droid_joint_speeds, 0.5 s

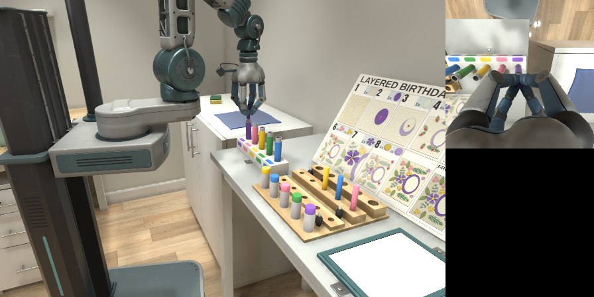R joints -10 -20 -5 137 0 49 -30, 440 149 143, -1 0 -100, 52 86 0, 6, tips 0 -11 157, 11 0 157, 0 14 157, -14 0 157. Torso joints 593. Base. Camera 255 -813 406, 9 92 -38, 99 -11 -3

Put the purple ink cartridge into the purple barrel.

[0.00, 0.00, 0.07, 0.04, 0.00, -0.11, 0.00, 1.00, 0.000, -0.003, 0.001, 0.000, 0.000, -0.002, 0.000, 0.002, 0.000, 0.000, 0.000, 0.002, 0.000, 0.000, 0.000, 0.000]
